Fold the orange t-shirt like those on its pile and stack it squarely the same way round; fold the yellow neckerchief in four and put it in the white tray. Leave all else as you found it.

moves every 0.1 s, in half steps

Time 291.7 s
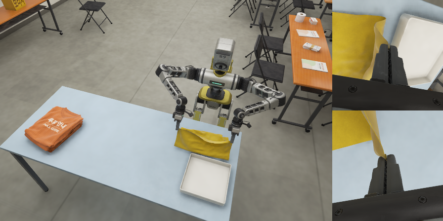C547 R525818505488591459476458413001e497751588 L618821480488591460475458413002e692759523

R514514554496498500500e478506537 L512514551494498501500
R512522547494500501500e473522533 L511520545494498501500
R511530540494500501500e478524525 L509526539494498501500
R508532537494498501500e481520523 L509530534492498502500
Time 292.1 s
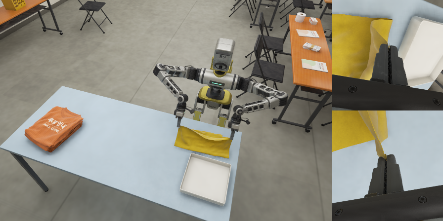C547 R527823515488588455477453415001e492754595 L620826489488588455477453415002e696760525

R510532536492498502500e480526521 L508530533492500502500
R510532536492500502500e479534520 L508528533492500502500
R510532536492500502500e483532518 L509528534492500502500
R508530537492500502500 L509530534492500502500
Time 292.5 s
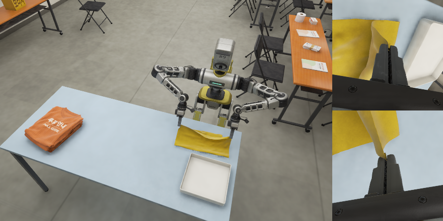C547 R529830523487585449479448418001e488760599 L622832496486585449478448418002e698763526

R508532537494500501500 L508530533494498501500
R508534533494500501500e487532513 L506530529494498501500
R508532525494500501500e486540511 L506530525494500501500
R507532524494500501500 L506530522492500502500
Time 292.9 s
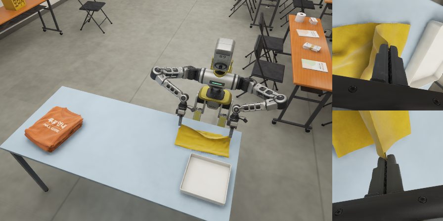C547 R531837529486583445479444420001e486767602 L623839502486582445479443420002e698767524

R505534523492500502500 L506530522492500502500
R505534523492500502500 L506530522494500501500
R506534525494500501500 L506530522494500501500
R507532524494500501500e491542512 L506530522494500501500
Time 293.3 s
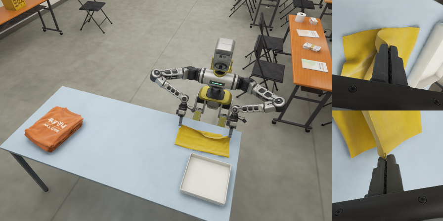C547 R532844535485579441480439423001e484773603 L625845507485579441480439423002e698772523

R507532524494500501500 L505530523494500501500e499540494
R505528520496500500500 L504526518494500501500e500538496
R504522514e495522508 L506520513e499526498
R504520514498500501500e495524508 L503516512
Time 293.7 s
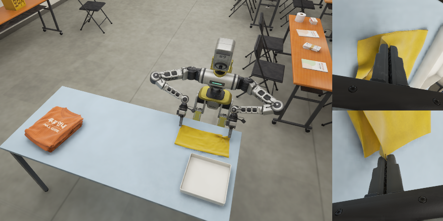C547 R533850538484578439480437425001e483780605 L626850511484577438481436425002e697779522

R504520514 L504518514
R504518514498500501500 L504516514498500501500
R503518512 L505516511
R502512508 L501510506e501518502
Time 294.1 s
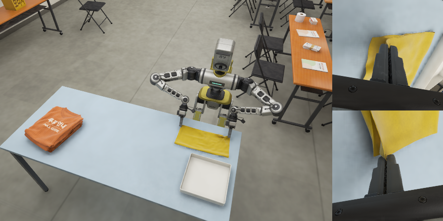C547 R534853541484577438480436426001e483784606 L627854513484577438481436426002e697782522

hold
L500500500
hold
hold
R500500500500500500510 L500500500500500500510
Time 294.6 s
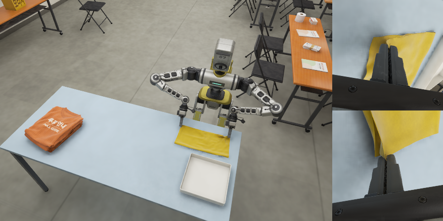C547 R534854541484577438481436426001e483784606 L626854513484577438481436426005e697784522

R500498500502500499500 L501498502502500499509
R499496503504500500521 L502496503506500499510
R500494504506500499500 L502496503506500499500
R501496506508500498523 L500496504508500498511
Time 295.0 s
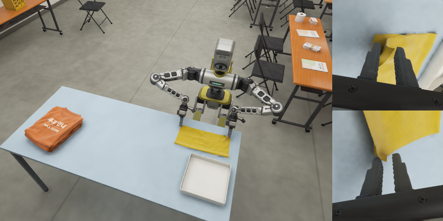C547 R534853542485579441480439423024e483783606 L627853514485579441480439423024e698783522

R502496511514500496500 L502496511514500496500
R501498518520500495500 L506498517520500495500
R503498524522500494500 L508500521525500494500
R502496522522500494504 L505494520526500493505
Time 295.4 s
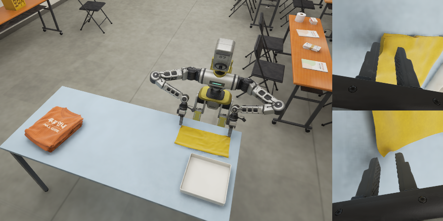C547 R534852546488587453478451416028e483780607 L628853518488588454478452415029e699780523

R499480505522502494500 L498478513524496493500
R495462489522506494503 L491462505522494494500
R496452482524508493500 L487454501520492495500
R499450482524508493500 L487450501521492496504e486460499
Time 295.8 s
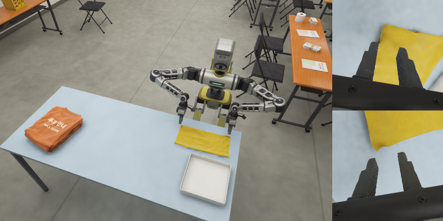C547 R534844544491594468472467410031e484774605 L626844519493595468481467407033e698773523

R499450482522506494500 L487450501523492495500
R498454485522506494500 L488454503520492495500
R499472491 L492472502512496497500
R501490497503502498503 L497490499504498500500
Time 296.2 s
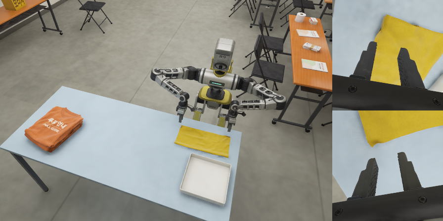C547 R534836541493598480468479408031e486769601 L624836519496598479484479404033e696767523

L500500500
R500500500500500500500
hold
hold
R511504484501514497500 L488504503503488501500
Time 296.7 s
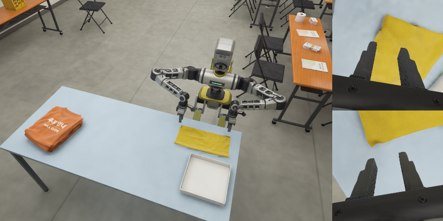C547 R534836541493598480467479408034e486769601 L624837519497598480486479403033e696767523

R522508468502528496500 L474508504504474502500
R527510460504534495500 L467510504504468502500
R528510462502536496500 L468508505504468502503
R528508462501534495500 L467508508504468502500
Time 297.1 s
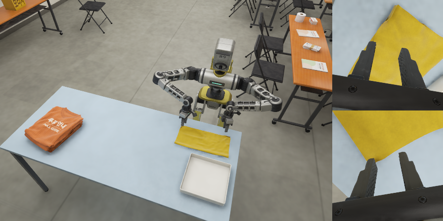C547 R540838533492598484444482419034e490768589 L617838521499598482509482402036e687768519

R528508462501534495500 L468508505505468504500
R528508462501534495500e531496451 L467508504505468504500e459498490
R528508462502534496503 L468508505504470502500
R527508463502534496500 L468508505504470502500
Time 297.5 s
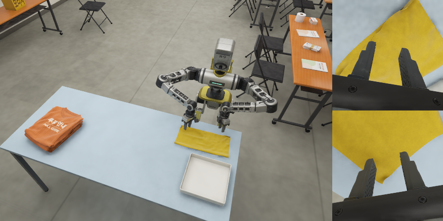C547 R546840525492599488425486435037e497768579 L610840522501599485532485406036e679768516

R527510463501534495500 L468510505505468504500
R528508462500534496500 L468510505505468504500
R530508461500534496500 L466508506507470503500
R530508461502534496500 L466508506504470502500
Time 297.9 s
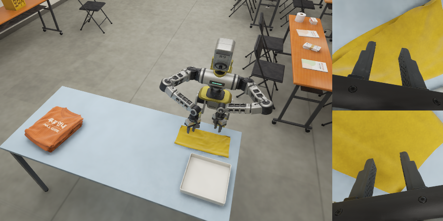C547 R552842517493599492411490457037e504770570 L603842523502599489553490416036e671770514

R528510462502534496500 L468508505504468502503
R528510462501534495500 L468510505505468504500
R528508462501534495500 L468508505505468504500
R528508462501534495500 L466508506504470502500
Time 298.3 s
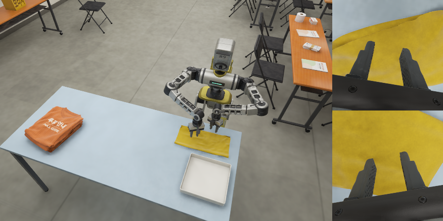C547 R558844508494600495402494481037e512773563 L596844524502600493572493431039e664772513

R529508463501534495503 L466508506504470502500e467504499
R528508462502532496500 L465508505505468504500e468502501
R528508462502532496500 L467508504505468504500
R530508461500534496500 L468508505504470502500
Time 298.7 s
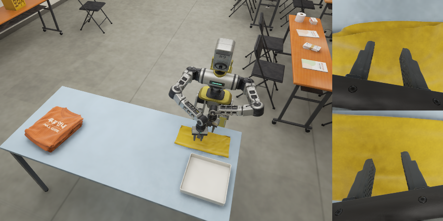C547 R565846500497600498400497505040e521776557 L589846525502600497586497449039e657773513

R530508461500534496500 L466508506504470502500
R530510461501534495500 L466510506505468504500
R527510463502532496500 L470510504505470504500
R517518478501520497500 L480518503503482501500
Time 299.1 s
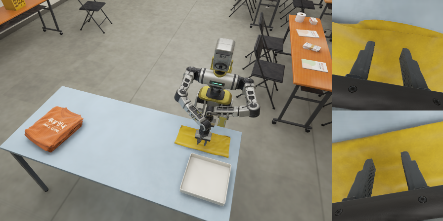C547 R571848493500600501404500529040e531779552 L582848526500600500595500469039e651776514

R505526492 L494526501500494500500
R499530498 L498530501
R500530500 L500530500
R500530500 L500530500
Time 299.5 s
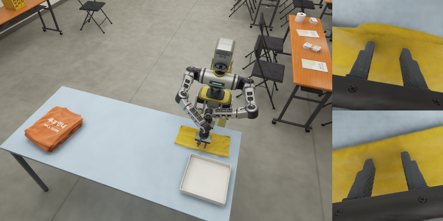C547 R571854492500600500405500530040e533783552 L582854526500600500595500470039e650779514

R498528501 L500528500
R500518500 L500518500
hold
R500500500
hold
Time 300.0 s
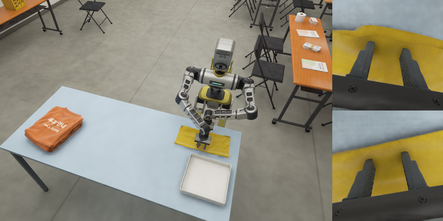C547 R571857492500600500405500530040e534785552 L581858526500600500595500470039e649782514

hold
R500502500 L500502500
hold
R500504500
R500502500 L500502500
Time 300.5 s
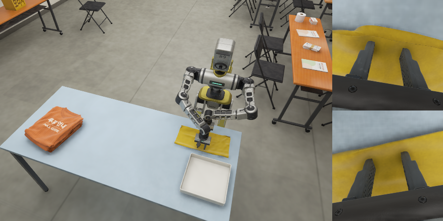C547 R571858492500600500405500530040e534785552 L582858526500600500595500470039e649782514

hold
hold
R500502500
L500502500
R500502500
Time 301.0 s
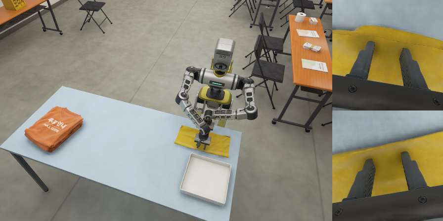C547 R571858492500600500405500530040e534785552 L582858526500600500595500470039e649782514

L500502500
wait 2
R500502500 L500502500
R500504500 L500504500
R500504500
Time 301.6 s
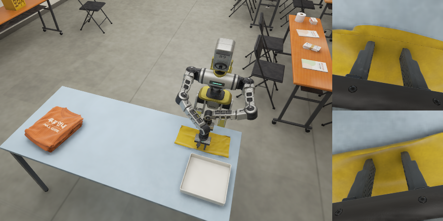C547 R571859492500600500405500530040e534786552 L581859526500600500595500470039e649782514

hold
hold
R500504500
R500506500
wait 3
R500504500500500500494 L502504499500500500496
hold
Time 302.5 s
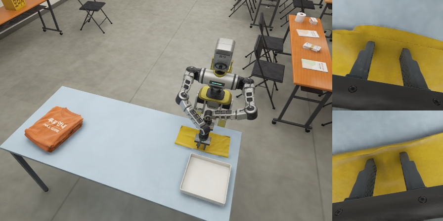C547 R571859492500600500405500530034e534786552 L581859526500600500595500470037e649782514

hold
L500504500
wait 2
R500504500500500500496 L500504500500500500495
hold
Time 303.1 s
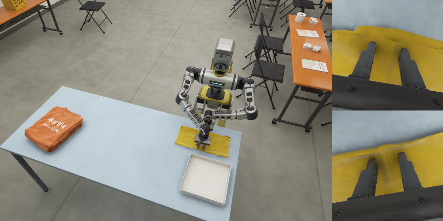C547 R571859492500600499405500530030e534786552 L581859526500600500595500470030e649782514

hold
hold
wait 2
R500504500502500499495 L502504499500500500495
hold
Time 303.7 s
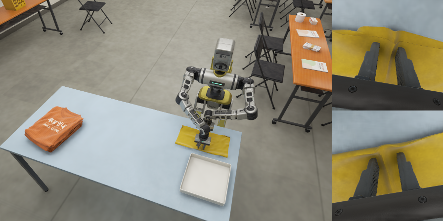C547 R571859492500600500405500530026e534786552 L582859526500600500595500470025e649782514

hold
hold
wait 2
R500504500500500500495 L500504500500500500496
hold
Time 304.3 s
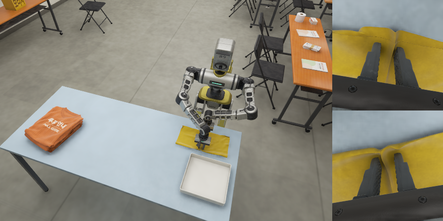C547 R571859492500600500405500530021e534786552 L581859526500600500595500470022e649782514

hold
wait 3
R498504501500500500496 L500504500502500499495
hold
L502504499500500500500
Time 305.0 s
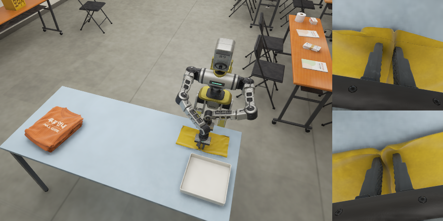C547 R571859492500600500405500530017e534786552 L581859526500600500595500470017e649782514

R500504500
hold
hold
R500504500500500500495 L500504500500500500496
hold
